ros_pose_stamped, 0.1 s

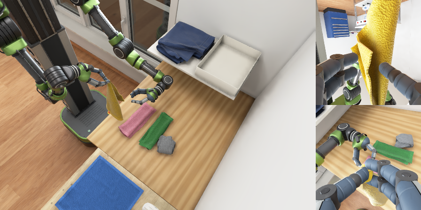R 508 -30 430, 52 56 -65, 63 -76 -16, 0, tips 0 -4 144, 12 4 147, -12 2 145. L 569 90 195, -63 -76 -16, 75 -64 16, 30, tips 0 24 146, 12 -23 146, -12 -22 147. Base. Camera 1077 -370 1241, -30 43 -85, 77 64 5
right_pose: {position: {x: 0.5078, y: -0.0300, z: 0.4301}, orientation: {x: -0.864, y: -0.275, z: -0.365, w: 0.210}}
right_gripper: {position: 0.0000}
right_thumb: {thumb_x: 0.0000, thumb_y: -0.0039, thumb_z: 0.1438}
right_index: {index_x: 0.0115, index_y: 0.0037, index_z: 0.1474}
right_middle: {middle_x: -0.0115, middle_y: 0.0015, middle_z: 0.1448}
left_pose: {position: {x: 0.5691, y: 0.0903, z: 0.1953}, orientation: {x: 0.712, y: 0.268, z: -0.562, w: 0.326}}
left_gripper: {position: 0.0296}
left_thumb: {thumb_x: 0.0000, thumb_y: 0.0240, thumb_z: 0.1456}
left_index: {index_x: 0.0115, index_y: -0.0229, index_z: 0.1464}
left_middle: {middle_x: -0.0115, middle_y: -0.0225, middle_z: 0.1467}
base: {forward: 0.0000, left: 0.0000, turn_left: 0.000}

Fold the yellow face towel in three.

right_pose: {position: {x: 0.5035, y: -0.0307, z: 0.4303}, orientation: {x: -0.872, y: -0.266, z: -0.347, w: 0.223}}
right_thumb: {thumb_x: 0.0000, thumb_y: 0.0230, thumb_z: 0.1258}
right_index: {index_x: 0.0115, index_y: -0.0224, index_z: 0.1317}
right_middle: {middle_x: -0.0115, middle_y: -0.0192, middle_z: 0.1330}
left_pose: {position: {x: 0.5701, y: 0.0899, z: 0.1981}, orientation: {x: 0.699, y: 0.280, z: -0.579, w: 0.312}}
left_thumb: {thumb_x: 0.0000, thumb_y: 0.0247, thumb_z: 0.1459}
left_index: {index_x: 0.0115, index_y: -0.0228, index_z: 0.1465}
left_middle: {middle_x: -0.0115, middle_y: -0.0224, middle_z: 0.1468}
base: {forward: -0.0001, left: 0.0001, turn_left: 0.000}
